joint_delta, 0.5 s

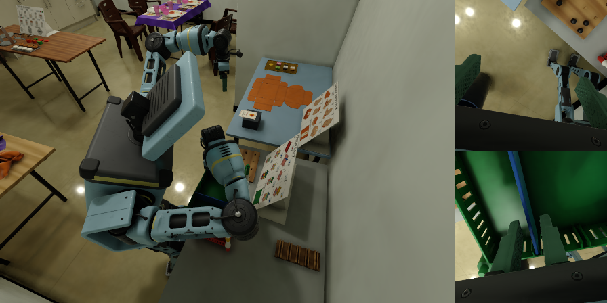R joints 124 15 -82 119 -77 94 -49, 328 -4 330, 0 0 -100, -44 -90 0, 22. L joints 13 125 25 97 126 -96 20, 412 434 482, 0 0 -100, 0 -100 0, 110. Torso joints 433. Base. Camera 313 -544 1070, 8 65 -75, 99 -12 0

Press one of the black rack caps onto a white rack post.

R503688544552542553294500 L500499500500500500500500 B500500500
